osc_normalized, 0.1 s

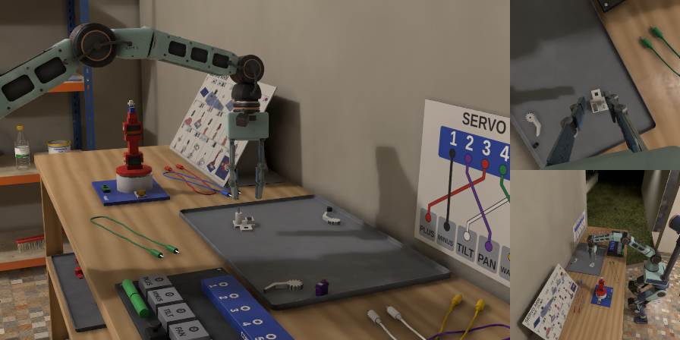R 678 -45 104, -5 -16 -99, -97 25 1, 42. Base. Camera 91 -1402 540, 39 88 -25, 91 -40 1

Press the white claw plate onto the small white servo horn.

[0.000, 0.000, 0.000, 0.000, 0.000, 0.000, 0.39, 0.000, 0.000, 0.000]
